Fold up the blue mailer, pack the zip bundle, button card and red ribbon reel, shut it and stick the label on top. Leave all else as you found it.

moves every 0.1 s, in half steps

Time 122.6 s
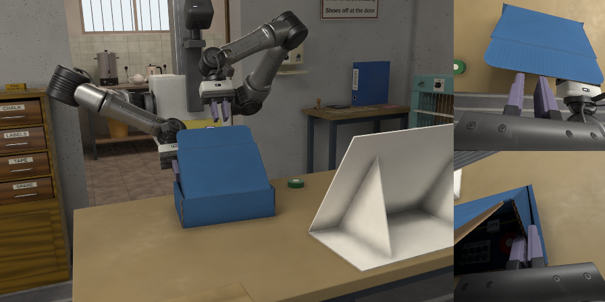C514 R464579515520550416402506481002e383516546 L491544539513587452403501475018e552481606

L447512470e450510465
L480516475e479512479
L501516482e496510488
L506514487
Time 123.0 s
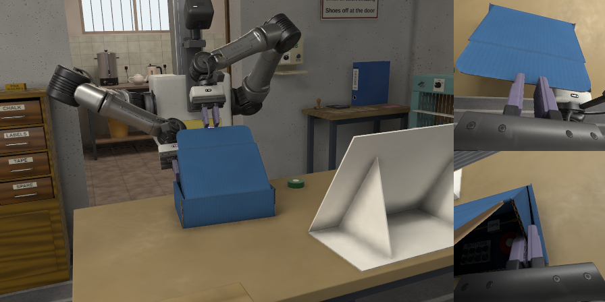C514 R464579515520550416402506481002e383516546 L486547534513587452403501475018e545483600

R500500500500500498500 L503514495
L499516506
L498522510
L498524512
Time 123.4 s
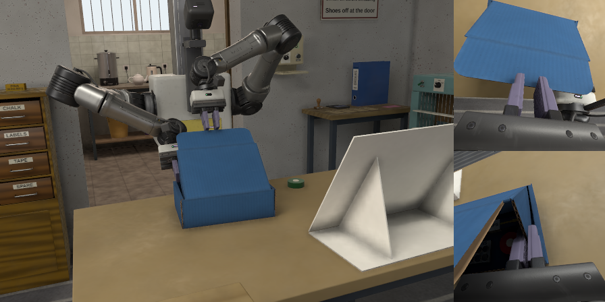C514 R464579515520550416402506481002e383517546 L486551535513587452403500475018e545484599

L499520508
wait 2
L500504500
R500498502502500500516
hold
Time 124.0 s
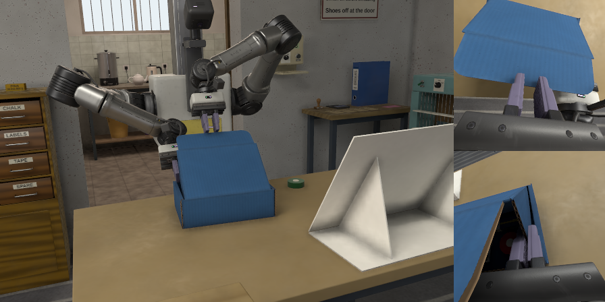C514 R464579515520550416402506481002e383517546 L486552536513587451403500475018e545484599

R500498500
hold
hold
hold
hold
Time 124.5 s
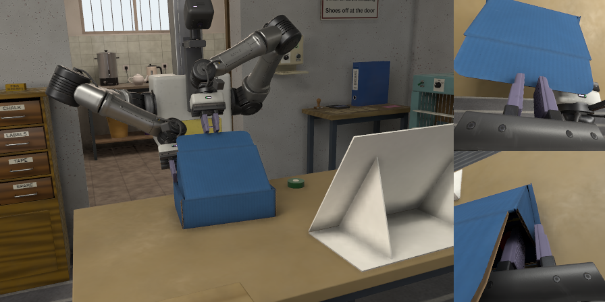C514 R464579515520550416402507481018e383516546 L486552536513587452403500475018e545484599

R500500498
hold
R500496510506500501500
R494494529514498502500
